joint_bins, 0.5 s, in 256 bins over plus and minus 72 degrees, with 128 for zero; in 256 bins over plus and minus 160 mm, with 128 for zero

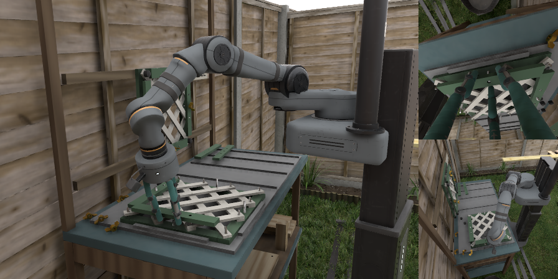R joints -33 -38 66 68 -30 73 105, 354 439 66, 6 -31 -95, 75 64 -16, 51. Torso joints 863. Base. Camera -268 1095 476, 58 -78 -22, -80 -60 -1

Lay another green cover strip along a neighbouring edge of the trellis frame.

128 128 131 127 129 126 129 124 128 128 128 128
